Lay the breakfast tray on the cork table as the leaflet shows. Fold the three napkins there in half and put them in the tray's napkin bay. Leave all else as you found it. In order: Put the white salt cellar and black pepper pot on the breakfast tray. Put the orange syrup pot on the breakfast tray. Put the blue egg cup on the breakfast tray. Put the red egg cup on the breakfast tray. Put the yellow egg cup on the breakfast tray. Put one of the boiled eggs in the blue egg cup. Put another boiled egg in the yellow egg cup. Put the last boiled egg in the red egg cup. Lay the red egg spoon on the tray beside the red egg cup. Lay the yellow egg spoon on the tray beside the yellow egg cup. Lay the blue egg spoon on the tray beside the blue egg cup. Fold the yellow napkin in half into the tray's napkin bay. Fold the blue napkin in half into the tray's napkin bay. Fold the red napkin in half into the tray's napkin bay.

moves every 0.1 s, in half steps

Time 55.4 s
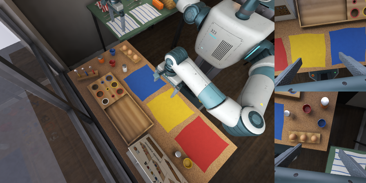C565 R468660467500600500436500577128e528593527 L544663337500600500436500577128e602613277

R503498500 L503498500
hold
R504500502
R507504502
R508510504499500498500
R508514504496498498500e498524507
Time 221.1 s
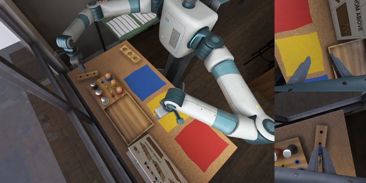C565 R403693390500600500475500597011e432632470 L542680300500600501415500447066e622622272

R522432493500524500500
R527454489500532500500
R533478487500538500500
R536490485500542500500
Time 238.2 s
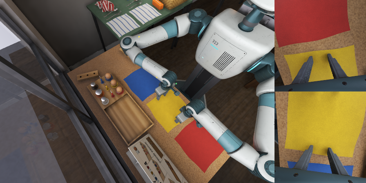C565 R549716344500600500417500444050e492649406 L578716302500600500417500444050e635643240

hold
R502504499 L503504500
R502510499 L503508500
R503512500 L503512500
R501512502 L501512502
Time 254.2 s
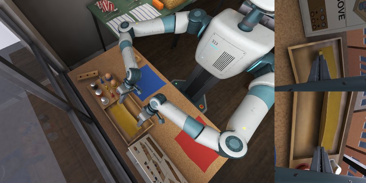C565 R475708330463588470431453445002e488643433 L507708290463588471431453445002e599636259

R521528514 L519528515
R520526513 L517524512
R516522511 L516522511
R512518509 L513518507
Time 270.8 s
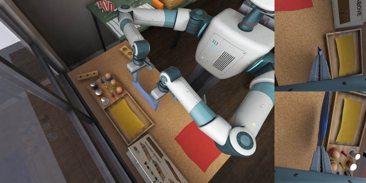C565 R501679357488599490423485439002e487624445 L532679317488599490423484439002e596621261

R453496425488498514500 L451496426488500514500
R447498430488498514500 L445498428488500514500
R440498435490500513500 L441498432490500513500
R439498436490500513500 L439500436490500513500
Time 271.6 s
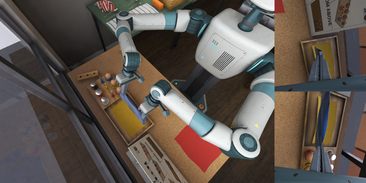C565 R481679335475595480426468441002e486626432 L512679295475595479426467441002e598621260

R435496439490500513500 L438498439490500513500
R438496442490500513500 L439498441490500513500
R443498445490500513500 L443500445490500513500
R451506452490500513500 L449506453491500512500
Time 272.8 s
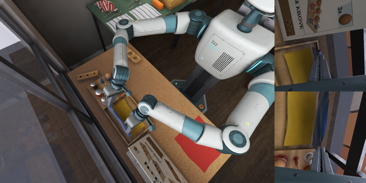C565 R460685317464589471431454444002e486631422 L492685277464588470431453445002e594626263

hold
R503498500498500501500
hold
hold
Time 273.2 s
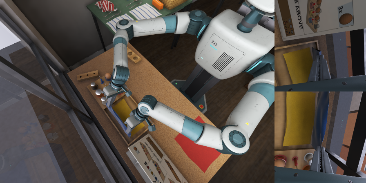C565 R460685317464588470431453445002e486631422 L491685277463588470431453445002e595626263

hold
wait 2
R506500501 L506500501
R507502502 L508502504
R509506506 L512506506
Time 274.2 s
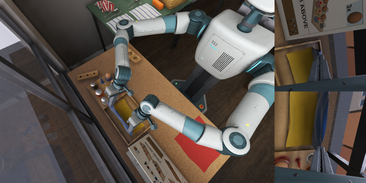C565 R462688319463588470431453445002e486632424 L494688279463588470431453445002e596627262

R525522519 L527520519
R526522521 L529522521502502499500
R529522521 L531524521
R529522521 L529524521
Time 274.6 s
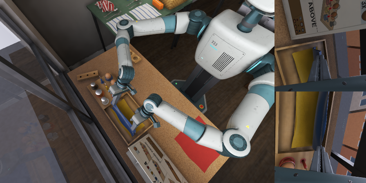C565 R467692322463588470431453445002e486635427 L499692283463588471431453445002e597630260

R529524521 L529524521
R529526521 L529524521
R529526521 L529526521
R530526520 L529528521
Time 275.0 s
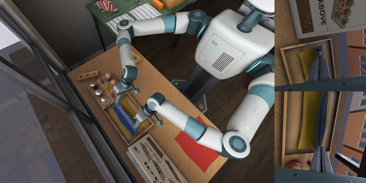C565 R471697326463588470431453445002e487637430 L503697286463588471431453445002e599632259

R527526519 L527528519
R527528519 L527528519
R525528519 L527528519
R526530521 L527530519
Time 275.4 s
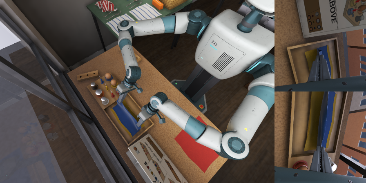C565 R475702329463588470431453445002e487640433 L507702290463588471431453445002e600635259

R526530518 L526530518
R525530516 L526530518
R522528516 L524528515
R522528516 L522528516
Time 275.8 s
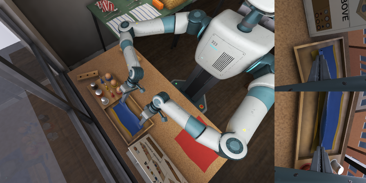C565 R479707332464588470431453445002e487643435 L511707292463588471431453445002e601639258

R518524514 L520526513
R517520512e501504502 L517522512
R512516509e502504499 L513516507
R510512507 L510512507
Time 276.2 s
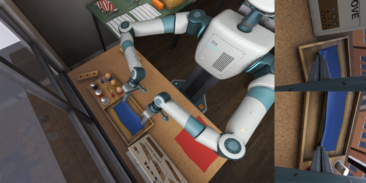C565 R481711334463588470431453445002e488645436 L513711294463588471431453445002e602642258

R508510504 L508508504
R507506502 L505506504
L504502502
hold
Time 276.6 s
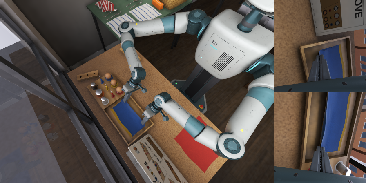C565 R482712334464588470431453445002e488645437 L514712295463589471431453445002e602642258

R503498500501500502500
hold
hold
hold
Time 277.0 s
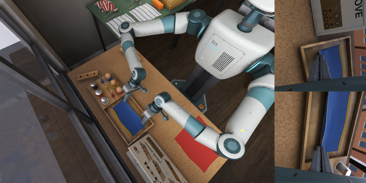C565 R482713334463588471431453445002e488646437 L514712295463589471431453445002e602642258

R503496500500500500524 L503498500498500501524
R503494500 L503496500
R503492500 L503494500
R504492502 L504492502
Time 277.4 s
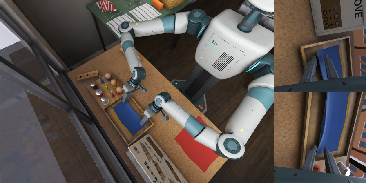C565 R482712334463588471431453445026e488645437 L514712295463588471431453445026e602642258

R506492501 L504492502
hold
R506494501 L504494502
hold
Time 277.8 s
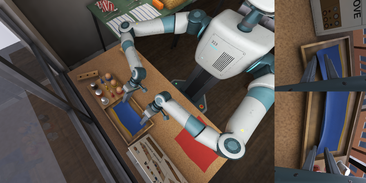C565 R482711335463588471431453445026e488645437 L514711295463588471431453446026e602642258

R503496500
hold
hold
R504496502500500500524 L504496499500500500524
R505492504 L506492501
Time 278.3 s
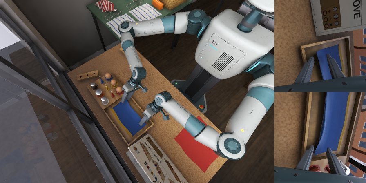C565 R482711335463588471431453445050e488645437 L514711295463588471431453446050e602642258

R510486507 L511486504
R513480510 L514480509502498499500
R518472514 L520472513
R522466516 L524466515
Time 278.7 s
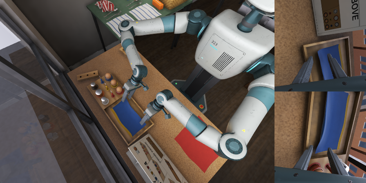C565 R484708336463588470431453445050e488644438 L516708297464589471431454445050e602640258

R533462517503502498500 L533462517503500498500
R545460519505502494500 L545460516505500494500
R559458515509500488500 L561460517509500488500
R573458513512500486500 L573460513512500486500
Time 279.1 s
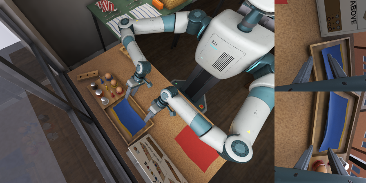C565 R492702339467590473429457444050e487641438 L524701299467591474429458443050e604637256

R584460508515500483500 L584460508514500482500
R596462504517500482500 L595460503515500481500
R602466492515500483500e499476426 L602466492514500482500
R607474479513500485500 L607474479512500483500
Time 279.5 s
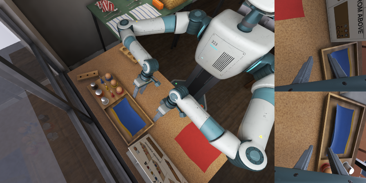C565 R507696339476595481426469441050e487637430 L539695300476595481426470441050e611633250

R606486464512500486500 L606486464512498486500
R604494451510500487500 L604496451510498487500
R600500444507500490500 L602502445507498490500
R598504440507500492500 L599504442506500491500
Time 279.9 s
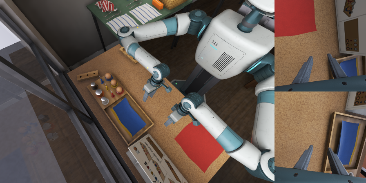C565 R524695331482597486424477439050e488636413 L556695292482597486424478439050e625632242

R598506440507500492500 L599504442506500491500e607496459
R598506440507500492500 L598506440507500492500
R598506440506498491500 L598506440507500492500
R595504440504498492500 L598506440507500492500
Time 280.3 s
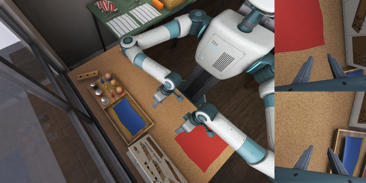C565 R540696321487599490423483438050e493638394 L572696281486599490423483438050e644632235

R596504442505500494500 L596504442506500491500
R596504442505500494500 L596504442506500491500
R596506442505500494500e554502403 L595504443506500491500
R595506440504500492500e558502408 L595504443506500491500
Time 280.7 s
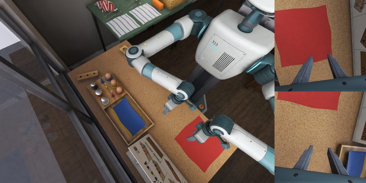C565 R556697311490599494423489438050e502639377 L588697271491599493423489438050e664632232

R593504441504500492500e560506414 L595504443505498494500
R593504441504500492500 L595504443505498494500
R595504443504500492500 L596504442504500492500
R595506443504498492500 L595506443506500491500
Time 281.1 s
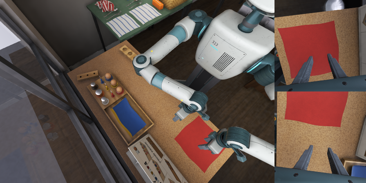C565 R571698300495600497422494438050e512640362 L604698261495600497423494437050e684631233

R593510444506500491500 L594510446507500490500
R588516448506500491500 L588516448507500490500e590490519
R578530453505500494500 L578528453e576496520
R564540461 L564540461
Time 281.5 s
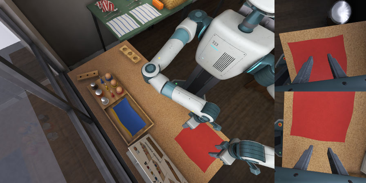C565 R584701292499600500422499437050e524643351 L616701253499600500422500437050e700630236

R548550471 L549550472
R534554479 L536554478
R525552486 L525550486
R516546491 L517546489
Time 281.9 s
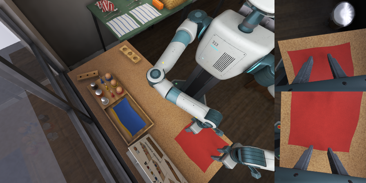C565 R591710287499600501422500437050e531648346 L624710248500600501422500437050e707632239

R511540494 L512538496
R509532496 L508530497
R506522498 L506522498
R504514499 L504514499
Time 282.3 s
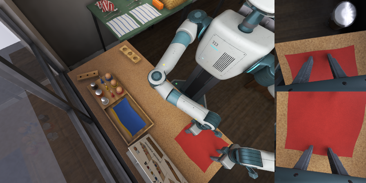C565 R593716286500600501422500437050e533651346 L625716247500600500422500437050e708634239

hold
hold
hold
R500498503
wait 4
R498498504 L498498504
R496498505 L496498505
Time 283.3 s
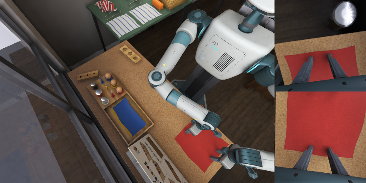C565 R593717286500600500422500437050e533652346 L625717247500600500422500437050e708634239

hold
hold
hold
hold
R501502504 L501500502
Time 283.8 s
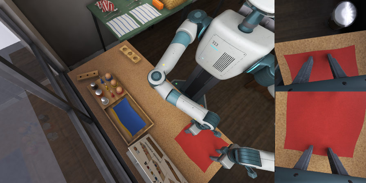C565 R592717286500600500422500437050e533652346 L625717247500600500422500437050e708634239

R501506504 L500504500
R500508503 L500508500
R501508502 L500508503
R501506502 L500506503
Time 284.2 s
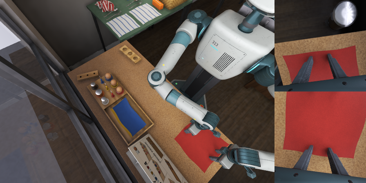C565 R592719286500600500422500437050e533653346 L625718247500600500422500437050e708635239

R501504502 L500504503
hold
R501504502
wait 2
R500504503499500498495 L500502503500500500495
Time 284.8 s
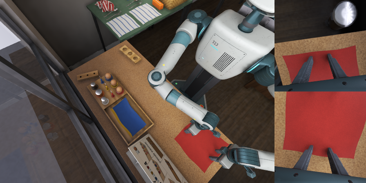C565 R592719286500600501422500437050e533653346 L625718247500600500422500437050e708635239

hold
R500502503498500501495 L500502503502500499495
hold
R500502503500500500495 L501502502500500500495
